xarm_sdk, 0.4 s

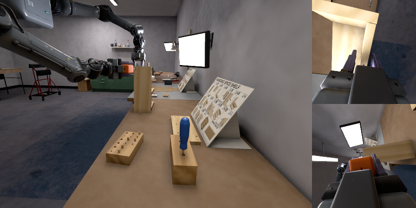R 489 -38 1175, 75 66 -4, -1 -5 -100, 46. L 546 268 1148, -7 -29 -95, -97 24 0, 45. Base. Camera 487 -873 1227, 16 95 -28, 99 -17 2
right.set_servo_cartesian([489.2, -37.8, 1174.8, -92.4, -1.8, -48.8])
right.set_gripper_position(415)
left.set_servo_cartesian([546.2, 268.4, 1148.4, 180.0, -17.3, -103.9])
left.set_gripper_position(407)
base.move(0.0, 0.0, 0.0)

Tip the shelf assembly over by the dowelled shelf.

right.set_servo_cartesian([489.3, -37.7, 1175.6, -92.3, -1.7, -48.8])
right.set_gripper_position(325)
left.set_servo_cartesian([545.8, 265.1, 1137.9, 180.2, -17.3, -103.9])
base.move(0.2, 0.0, 0.0)
